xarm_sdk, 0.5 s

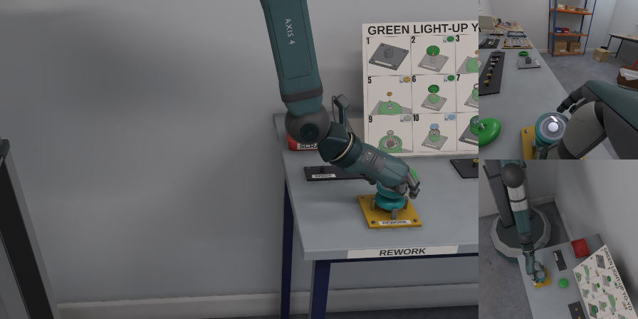R 673 -77 63, 43 38 -82, 67 -74 1, 43, tips 14 7 124, 15 86 126, 6 44 66. Camera 263 -808 627, 14 83 -53, 98 -17 -2
arm.set_servo_cartesian([672.9, -77.2, 63.2, 179.4, -35.4, 42.6])
arm.set_gripper_position(379)
arm.move_thumb(14.2, 7.3, 124.5)
arm.move_index(14.7, 86.4, 125.6)
arm.move_middle(6.3, 43.8, 65.9)

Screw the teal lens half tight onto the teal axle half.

arm.set_servo_cartesian([674.1, -75.0, 65.0, 179.6, -2.5, 78.1])
arm.set_gripper_position(390)
arm.move_thumb(15.2, 6.5, 124.5)
arm.move_index(14.8, 86.8, 125.5)
arm.move_middle(6.3, 43.5, 73.6)
